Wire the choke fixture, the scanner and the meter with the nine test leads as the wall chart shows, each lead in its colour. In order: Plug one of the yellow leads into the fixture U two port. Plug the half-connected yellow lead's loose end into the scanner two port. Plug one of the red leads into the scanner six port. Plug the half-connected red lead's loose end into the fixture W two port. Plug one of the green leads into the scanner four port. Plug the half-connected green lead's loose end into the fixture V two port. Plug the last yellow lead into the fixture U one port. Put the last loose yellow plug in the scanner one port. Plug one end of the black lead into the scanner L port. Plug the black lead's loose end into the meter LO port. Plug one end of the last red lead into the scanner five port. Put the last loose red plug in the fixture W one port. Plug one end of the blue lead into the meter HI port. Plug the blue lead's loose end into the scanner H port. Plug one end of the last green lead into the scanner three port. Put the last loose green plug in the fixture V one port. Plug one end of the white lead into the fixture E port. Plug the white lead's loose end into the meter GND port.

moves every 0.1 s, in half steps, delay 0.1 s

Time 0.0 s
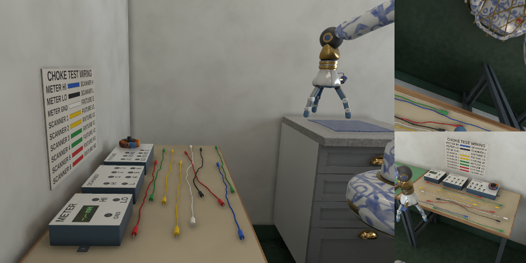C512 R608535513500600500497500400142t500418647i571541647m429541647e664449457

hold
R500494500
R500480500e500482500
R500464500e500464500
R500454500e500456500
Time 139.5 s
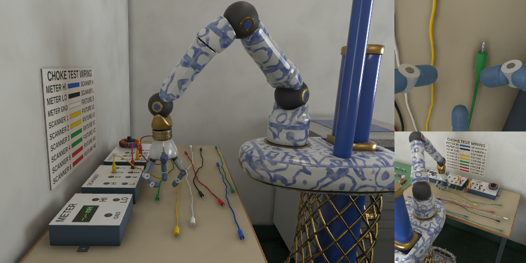C512 R474591471505600501415504552043t500470633i525515633m475515633e526468464

R497498501504582504500t500494505i498499500m502499500
R498500499504582504500t500497500
R498500499504582506500t500500497
R497500501502578505500t500504496
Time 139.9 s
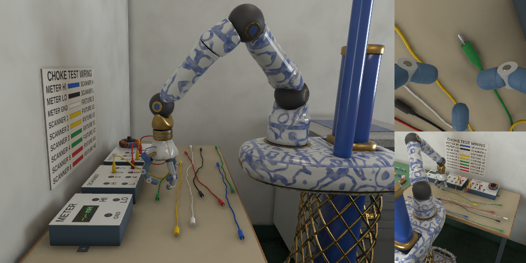C512 R473591471503600501462500593040t500468634i523513632m477513632e529471457

R497500501502574505500t500504498
R497500501502564505500
R496500498500550504500t500502500
R488500501499528502500
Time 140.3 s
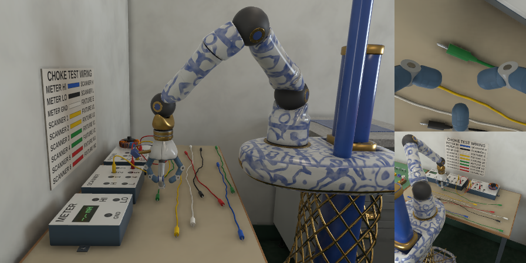C512 R472591471500600501510499599038t500472633i523513632m477514632e530474453

R484502501
R488502501502500501500
hold
R500498500500500500500
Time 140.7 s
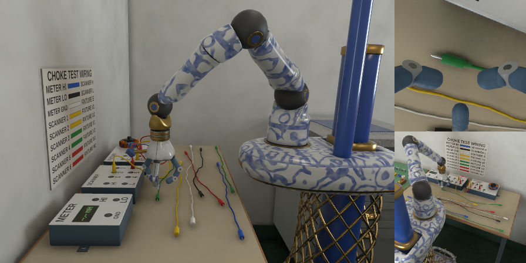C512 R470592471500600502514498599038t500473633i523513632m477514632e529475452

hold
R500500500
R501504498
R501508498
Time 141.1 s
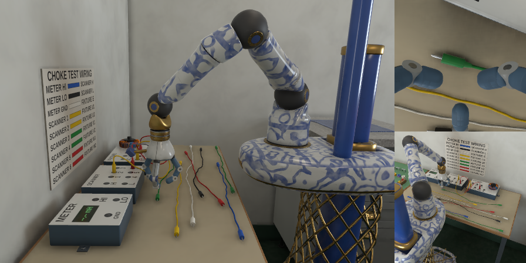C512 R470592471500600502514498599038t500473633i523513632m477514632e529475453

R499510497500498500500
R499510497
R499508497
R499508497
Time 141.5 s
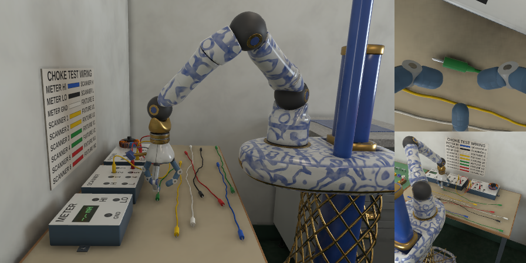C512 R470594471500600502513498599038t500473633i523513632m477514632e528477452

R499510497500498500500
R500510496
R500508496499498502500
R502508496e501508494
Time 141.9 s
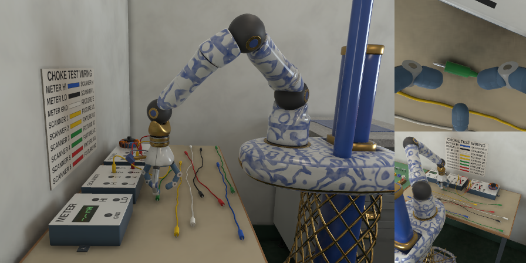C512 R469596470500600502512498599038t500473633i523513632m477514632e528478452

R501508498500498500500
R499510497
R499510497
R500510500
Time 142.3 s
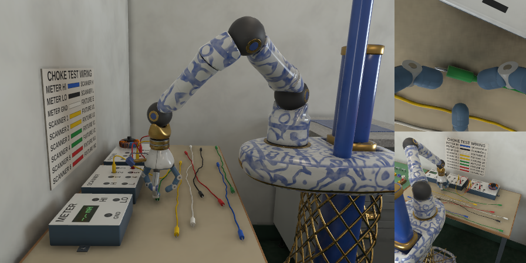C512 R469599469500600502511498599038t500473633i523513632m477514632e527480451

R500510500
R500510500
R500510500
R500510500
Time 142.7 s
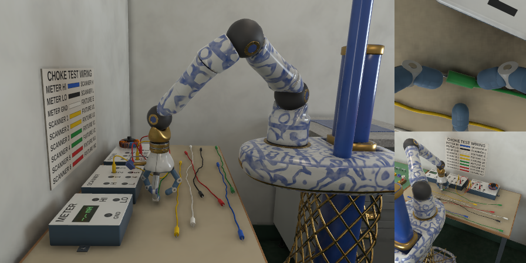C512 R469601469500600502511498599038t500473633i523513632m477514632e526481451

R500510500
R502512501
R500500500
R501496503
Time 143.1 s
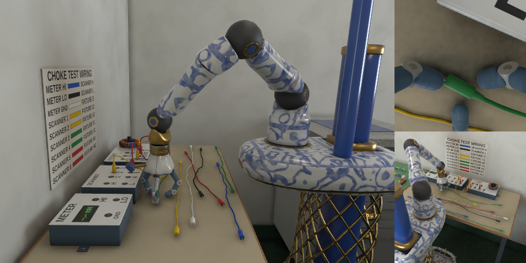C512 R469602469500600501511499599037t500473632i523513632m477514632e526482451

hold
hold
hold
hold
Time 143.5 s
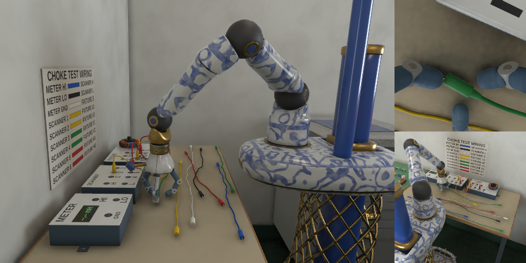C512 R469602469500600502511498599038t500473633i523513632m477514632e526482451

R497504501496498500500t500501500i499499500m501499500
R496508503493494501500t500505500i496498500m504498500
R496506504494494499500
R498506504496494500500i496498500m504498500
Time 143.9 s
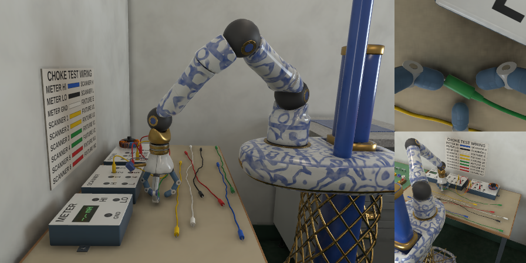C512 R469602469500600498508502600032t500475632i521512632m479512632e524481453

R498508504494492499500t500498501i496498500m504497500
R498508504494492499500i496497500m504497500
R498508504496496500500i496497500m504497500
Rt500498502i496497500m504498500
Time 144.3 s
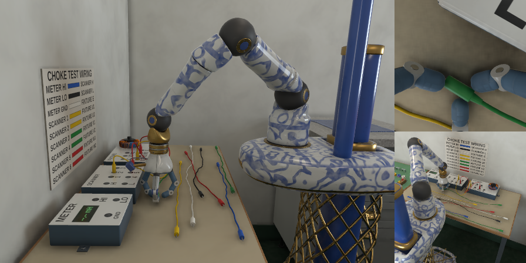C512 R468603469500600493503507600026t500475630i516509633m484509632e522480456

R501506503i496498500m504498500
Ri500501500m504498500
Rm504498500
R499504502m504498500
